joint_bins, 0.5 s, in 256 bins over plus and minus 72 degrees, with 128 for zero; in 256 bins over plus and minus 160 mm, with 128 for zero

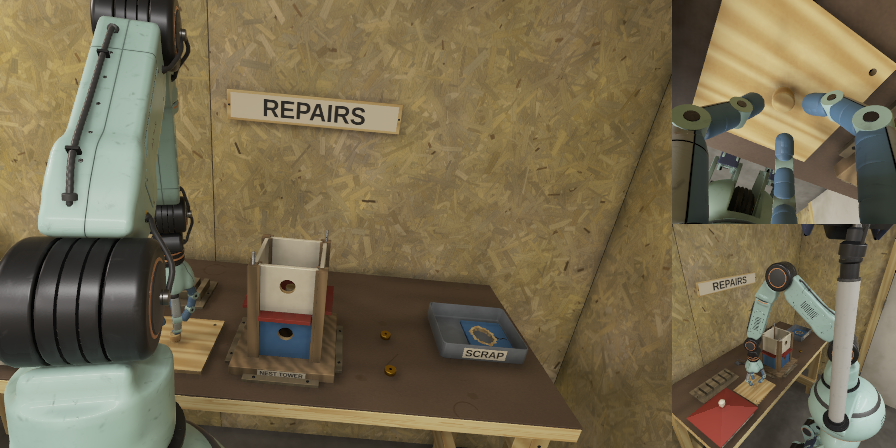R joints -15 35 122 -7 16 111, 371 106 62, 0 0 -100, 1 -100 0, 38, tips 0 -27 147, 23 13 146, -23 14 146. Torso joints 280. Base. Camera -339 -224 610, 93 -1 -37, 3 -100 9

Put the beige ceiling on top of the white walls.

128 135 127 125 121 131 68 128 128 128 128 128 128 128 128 128 128 128 128 128
